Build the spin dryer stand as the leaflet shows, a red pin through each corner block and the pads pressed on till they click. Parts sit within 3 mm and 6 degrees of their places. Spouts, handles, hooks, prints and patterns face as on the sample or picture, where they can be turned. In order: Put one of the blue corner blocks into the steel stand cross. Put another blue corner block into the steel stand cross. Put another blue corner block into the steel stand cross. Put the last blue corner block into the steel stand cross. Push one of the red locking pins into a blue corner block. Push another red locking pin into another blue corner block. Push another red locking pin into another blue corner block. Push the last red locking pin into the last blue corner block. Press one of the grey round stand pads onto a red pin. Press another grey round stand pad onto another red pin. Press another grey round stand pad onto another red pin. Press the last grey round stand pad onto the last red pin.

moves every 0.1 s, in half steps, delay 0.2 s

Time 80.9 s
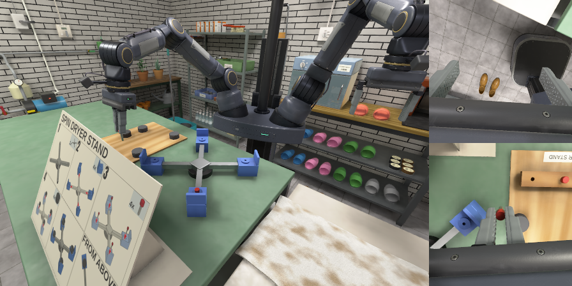C529 R430568393490598486418500557012e457493475 L617546383500600500408500539110e631466457

R586554491e511502482
R550556495
R522546500
R507526503
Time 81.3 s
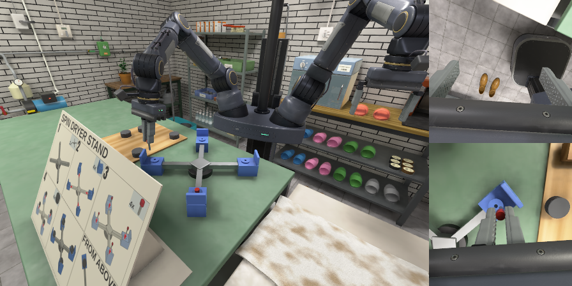C529 R448578391490598486418500557012e460491472 L617546383500600500408500539110e631467457

hold
hold
hold
hold
hold
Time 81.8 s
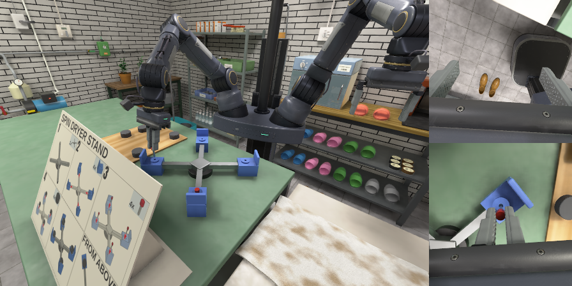C529 R448581391490598486418500557012e460492471 L617546383500600500408500539110e631467457

R498498500
hold
R498498502
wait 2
R502506502
R502514502
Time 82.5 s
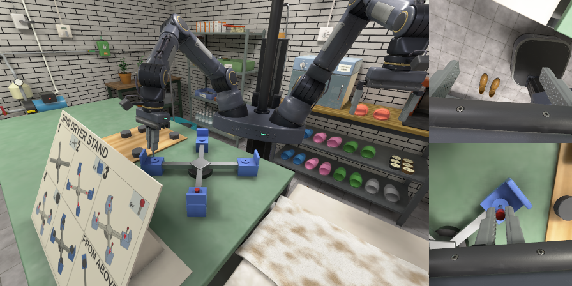C529 R448581391490598486418500557012e460492471 L617546383500600500408500539110e631467457

R502518502
R500516502
R501520504
R501526504
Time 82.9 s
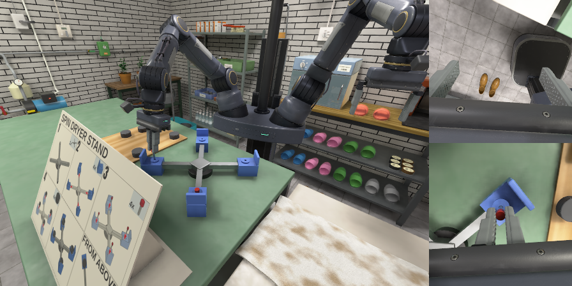C529 R448584391490598486418500557012e459493470 L617546383500600500408500539110e631467457

R500540502
R498552502
R498556502
R501548504
